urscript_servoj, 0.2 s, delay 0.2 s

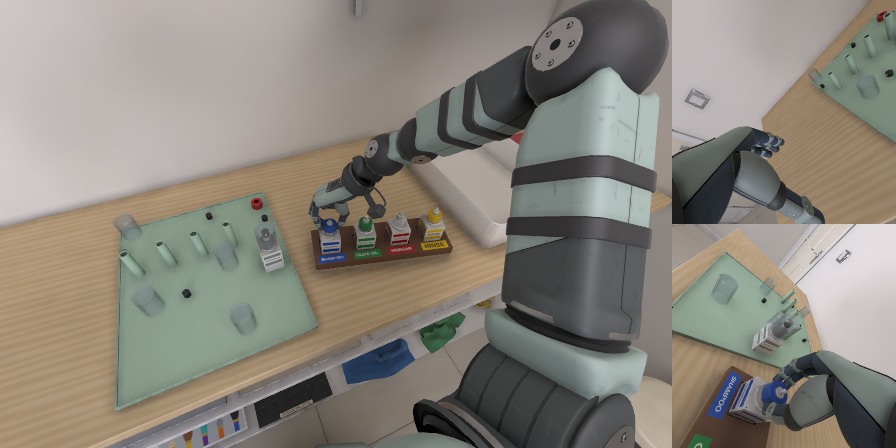R joints 147 31 -7 108 -14 -20 -66, 492 -270 104, -2 0 -100, 69 73 -1, 22, tips 12 21 104, 20 56 106, 5 56 105, -8 34 50. L joints 158 -8 -42 124 -39 -5 -15, 457 326 204, 0 0 -100, -100 0 0, 81, tips 13 10 103, 18 -89 104, 3 -89 105, -11 -90 102. Torso joints 667. Base. Head -33 48. Camera 119 -44 598, 56 -36 -75, -54 -84 0
servoj([2.5590, 0.5468, -0.1150, 1.8911, -0.2457, -0.3534, -1.1592]) # right
rq_move(186) # right
set_thumb([0.012, 0.021, 0.104]) # right
set_index([0.020, 0.056, 0.106]) # right
set_middle([0.005, 0.056, 0.105]) # right
set_ring([-0.008, 0.034, 0.050]) # right
servoj([2.7557, -0.1391, -0.7313, 2.1618, -0.6806, -0.0927, -0.2572]) # left
rq_move(0) # left
set_thumb([0.013, 0.010, 0.103]) # left
set_index([0.018, -0.089, 0.104]) # left
set_middle([0.003, -0.089, 0.105]) # left
set_ring([-0.011, -0.090, 0.102]) # left
set_torso([0.667])
set_base([0.000, 0.000, 0.0000])
set_head([-0.5742, 0.8448])

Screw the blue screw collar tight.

servoj([2.6156, 0.3469, -0.0052, 2.1347, 0.1553, 0.1745, -0.2679]) # right
rq_move(234) # right
set_thumb([0.014, 0.036, 0.100]) # right
set_index([0.019, 0.048, 0.103]) # right
set_middle([0.005, 0.049, 0.103]) # right
set_ring([-0.008, 0.035, 0.047]) # right
servoj([2.7539, -0.1391, -0.7301, 2.1590, -0.6799, -0.0930, -0.2551]) # left
set_base([0.000, 0.000, -0.0004])
